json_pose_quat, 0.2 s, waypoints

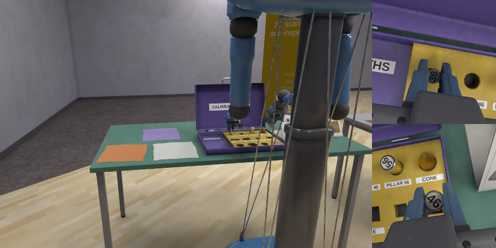R 461 -140 130, 57 -1 -82, -1 -100 0, 25. L 550 95 75, 57 -1 -82, -2 -100 0, 19. Base. Camera -1026 626 594, 95 -14 -29, -15 -99 -1
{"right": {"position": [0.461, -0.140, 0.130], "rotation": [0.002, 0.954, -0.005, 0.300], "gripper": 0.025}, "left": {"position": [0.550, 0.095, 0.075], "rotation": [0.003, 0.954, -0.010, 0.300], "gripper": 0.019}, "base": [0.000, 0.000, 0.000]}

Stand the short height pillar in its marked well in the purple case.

{"right": {"position": [0.461, -0.140, 0.131], "gripper": 0.000}, "left": {"position": [0.549, 0.096, 0.071], "gripper": 0.001}}
